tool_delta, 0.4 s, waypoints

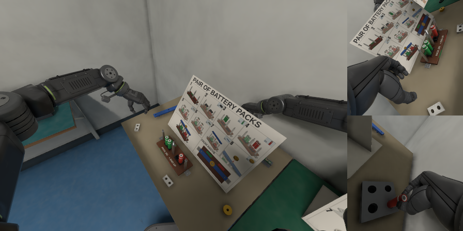R 357 523 463, 0 100 0, -37 0 93, 6, tips 13 26 104, 13 52 105, 6 37 59, -8 34 53, -17 33 48. L -158 453 442, 0 100 0, -100 0 0, 41, tips 13 -13 104, 18 -66 105, 3 -66 105, -10 -66 102, -23 -68 92. Base. Camera 600, 0 74 68, 100 0 0

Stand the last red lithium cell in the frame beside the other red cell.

R514502397500500502494t501513496i502488496m500500496r500500497l500500497 L500500500500500500501t500500500i500500500m500500500r500500500l499500500 B500500500
